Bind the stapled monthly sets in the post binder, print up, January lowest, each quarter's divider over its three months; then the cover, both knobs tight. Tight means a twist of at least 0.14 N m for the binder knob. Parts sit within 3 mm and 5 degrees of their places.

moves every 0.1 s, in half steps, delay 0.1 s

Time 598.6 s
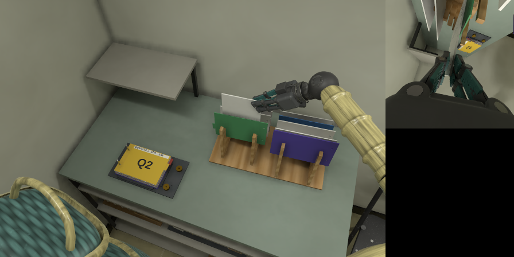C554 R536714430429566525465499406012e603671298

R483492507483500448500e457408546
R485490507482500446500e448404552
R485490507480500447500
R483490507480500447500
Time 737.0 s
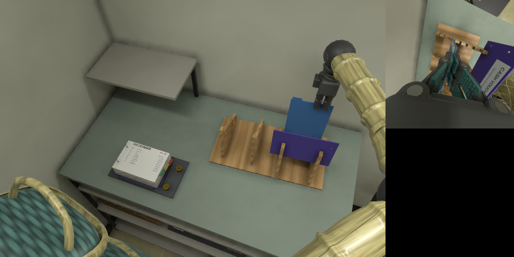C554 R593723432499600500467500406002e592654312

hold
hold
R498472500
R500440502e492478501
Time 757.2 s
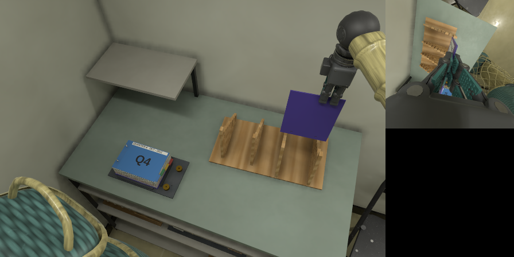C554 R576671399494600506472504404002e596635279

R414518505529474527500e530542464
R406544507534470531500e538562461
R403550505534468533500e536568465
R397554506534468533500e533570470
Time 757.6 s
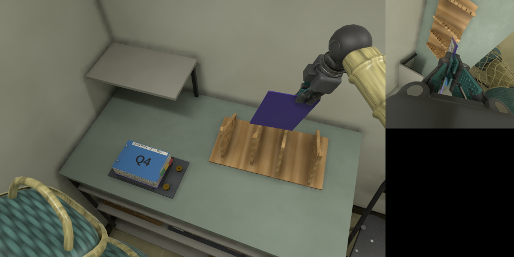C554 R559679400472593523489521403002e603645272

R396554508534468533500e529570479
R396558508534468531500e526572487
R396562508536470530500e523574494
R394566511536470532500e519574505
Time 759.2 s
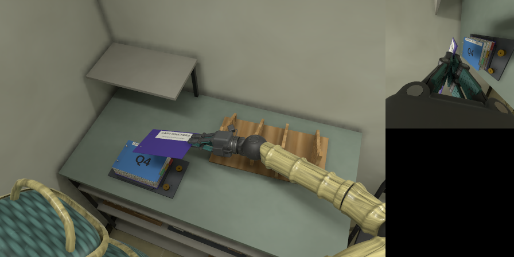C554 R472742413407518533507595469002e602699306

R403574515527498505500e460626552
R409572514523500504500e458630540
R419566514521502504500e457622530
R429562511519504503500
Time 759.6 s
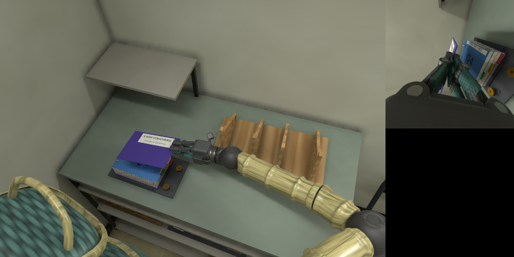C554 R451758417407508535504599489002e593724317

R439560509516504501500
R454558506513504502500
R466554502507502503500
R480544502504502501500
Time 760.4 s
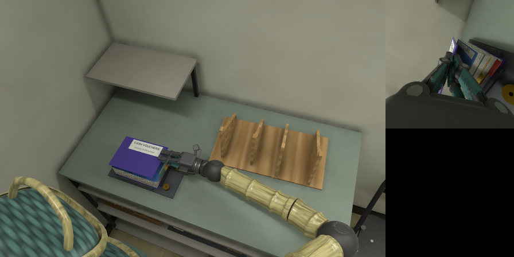C554 R441774419408504538503600497002e583747318

hold
hold
R500502500
R500506500
R500510498
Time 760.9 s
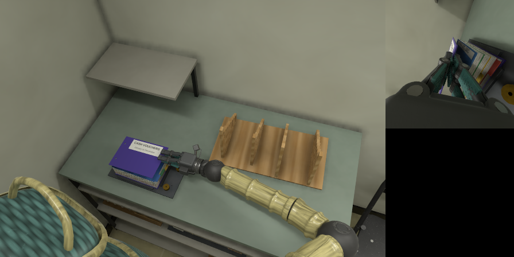C554 R441774419408504538504600497002e583747318

R500510498
R500508500
R500508500
R498506500499500496500
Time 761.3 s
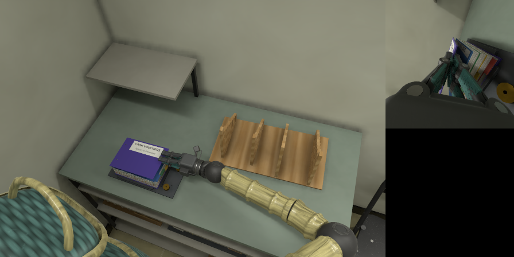C554 R442777419408504538503600497002e583748318

R498502500497498494500
R498498500497498494500
R498500500500500498500
hold
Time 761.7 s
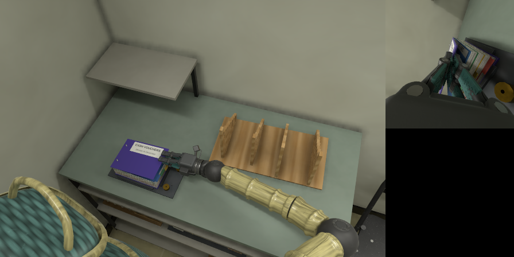C554 R441777419408508538507600496002e583744320

hold
R500498500500500500510
R500500500500500500506
hold
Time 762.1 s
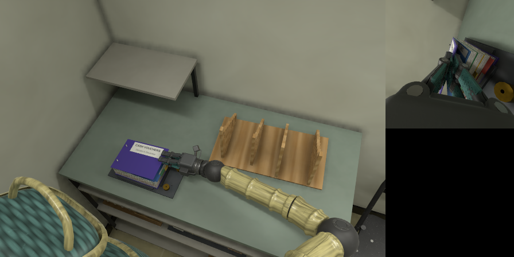C554 R441777419408508538507600496014e583744320

hold
R500498500500500498500
R509498496496500491500
R521498490493500485500
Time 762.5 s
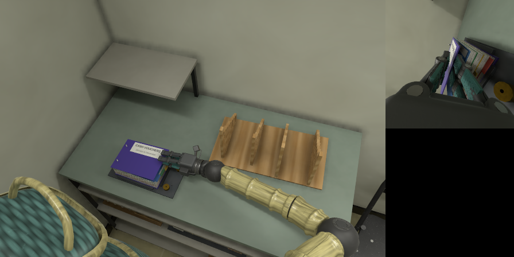C554 R442777418408511537510599495012e584741321

R528496489493500481500
R528496489492498479500
R527488489494496479500
R523484490497494480500
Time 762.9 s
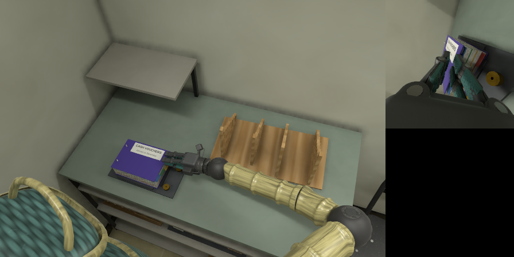C554 R448776416410526536524596490012e589720325

R513488492498494488500
R504496497
hold
hold
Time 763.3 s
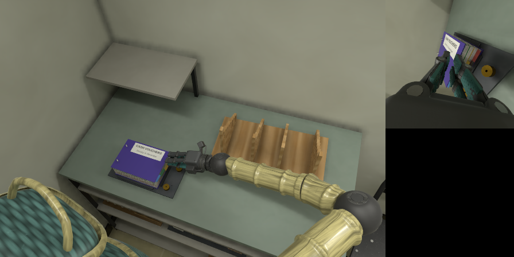C554 R450775415411531533529595490012e589711327

R505490491506484489526
R511482484512470476500
R513482483513464469500
R509488480514460467500
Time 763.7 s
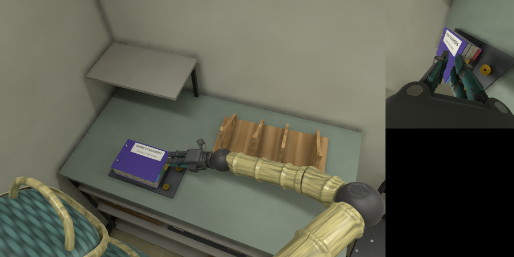C554 R452772412411542520543590503038e586693333

R507488483516460465500
R506490487516462463500
R503490491515464461500
R501492494517464460500
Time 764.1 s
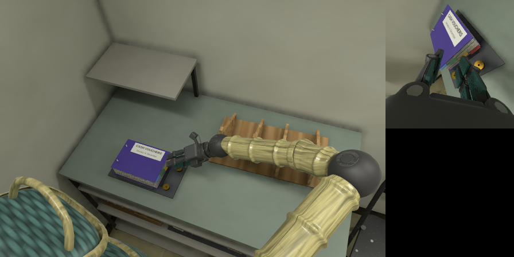C554 R453771409420560504559577525038e574667342

R500494498519464460500
R500498502517464460500
R503500504516464463500
R503502508518464462500e400418530
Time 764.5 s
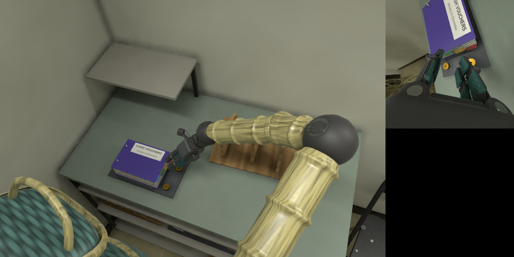C554 R454770408441581495568553551038e555645350

R506502509518462462500e395424527
R504504511516462463500e386430524
R504506513515464461500e382436521
R502504514516464463500e379440517
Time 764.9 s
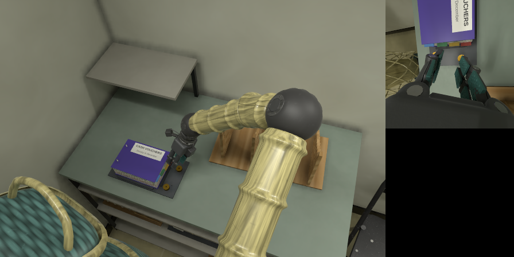C554 R456771411471595493560524577038e532630355

R502506512514464465500e378448513
R504510509514468465500e380458511
R501522508511474472500e395476513
R501536504509482480500
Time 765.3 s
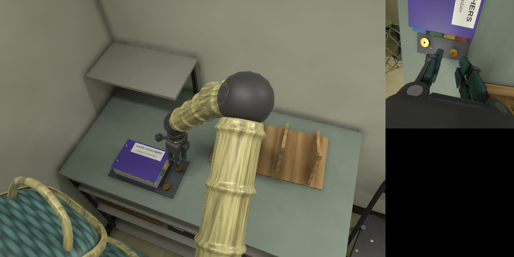C554 R457774413496600499543503590038e508622358

R500546502505490491500
R500546500
R500538500
R498524500
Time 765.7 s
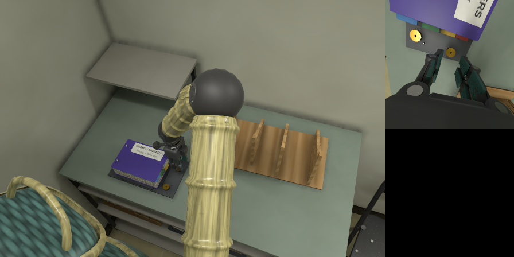C554 R457783413500600500539500592038e500626363

R498510500
hold
hold
hold
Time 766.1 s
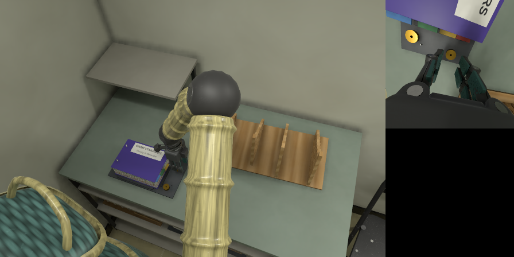C554 R457785414500600500539500592038e500627363

hold
R494520501
R491542504
R489544506
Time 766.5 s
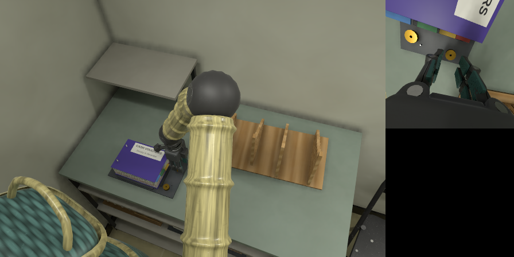C554 R456788414500600501539500592038e498630365

R492534503
R496516501
R498504498
hold
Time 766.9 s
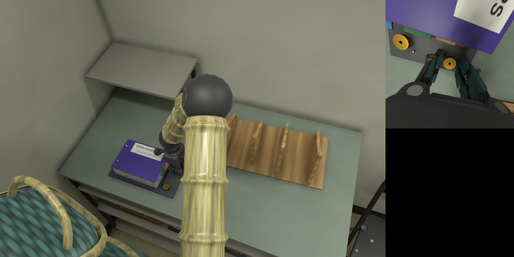C554 R455794415500600500539500592038e496634368

hold
hold
R500500500500500500462
hold
hold
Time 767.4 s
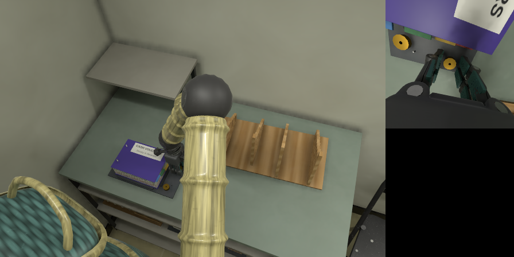C554 R455794415500600501539500592030e496634368

hold
hold
hold
hold
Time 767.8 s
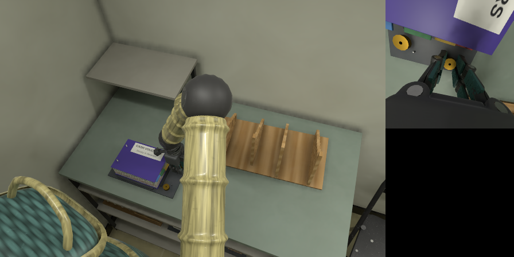C554 R455794415500600501539500592023e496634368

hold
R504476497
R508448497
R508418499
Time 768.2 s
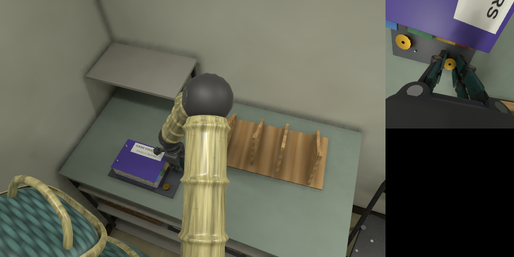C554 R455789414500600501539499592023e497630365

R500402500e531440458
R481398507e521446460
R458408518e505460471
R428440531500500498500e475488496
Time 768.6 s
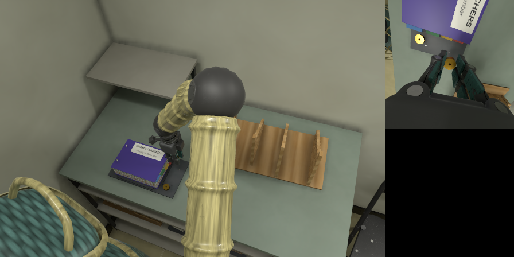C554 R451768416500600501539499592023e501618357

R404474541e446514518
R392492545
R392494543
R397492540e452540527
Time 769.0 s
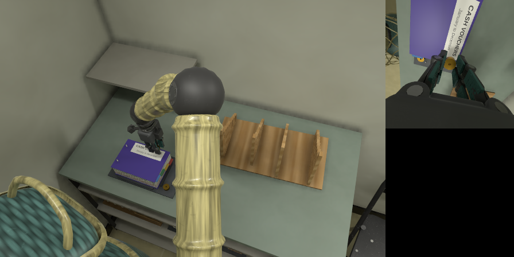C554 R426764427501600500539500592023e487623362

R401494540e482558536
R413496538e499566539
R423496534e498562533
R432496528e490554526
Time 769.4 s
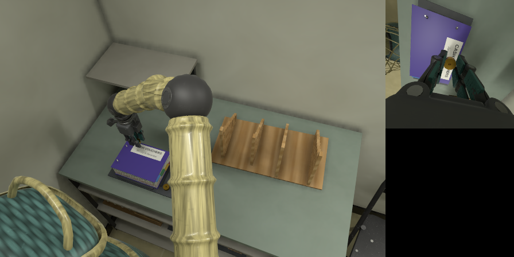C554 R410763434501600500539500592023e484636369

R441496523e490550522
R454496518e489538516
R464500514e492534514
R473498511e500530512
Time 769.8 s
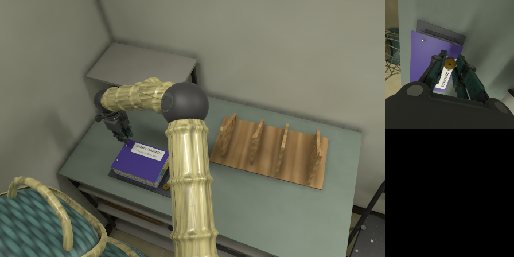C554 R399762438501600500538499592023e482646374

R483498505e504522509
R492498503
hold
hold
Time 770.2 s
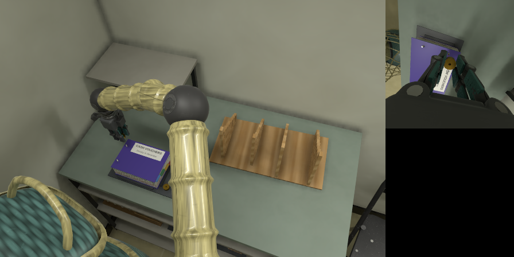C554 R396762439501600501538499592023e482649375

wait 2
R500516498
R499534496
R499542496e508534511
R499538496e519546515
